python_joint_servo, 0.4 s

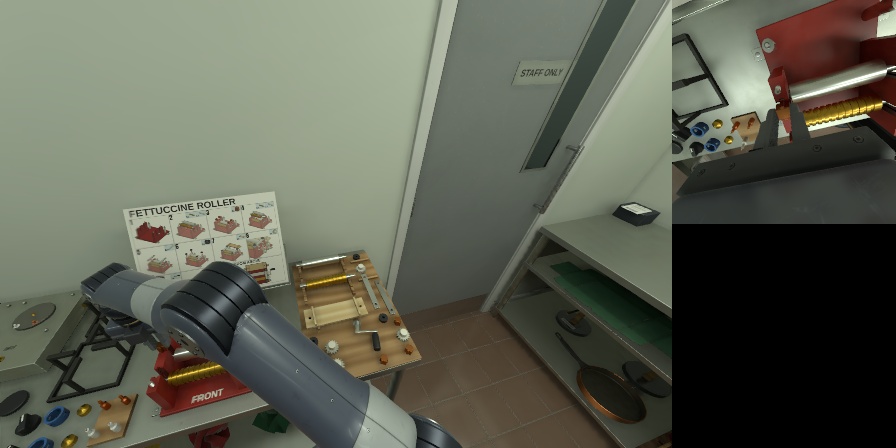R joints -52 59 45 0 76 51, 442 484 143, 0 0 -100, 2 -100 0, 19. Torso joints 568. Base. Camera 26 134 748, 78 -20 -59, -25 -97 0
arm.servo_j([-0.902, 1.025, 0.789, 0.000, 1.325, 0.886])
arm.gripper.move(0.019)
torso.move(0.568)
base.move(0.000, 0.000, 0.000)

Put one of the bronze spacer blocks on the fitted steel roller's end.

arm.servo_j([-0.906, 1.019, 0.812, -0.011, 1.298, 0.894])
arm.gripper.move(0.011)
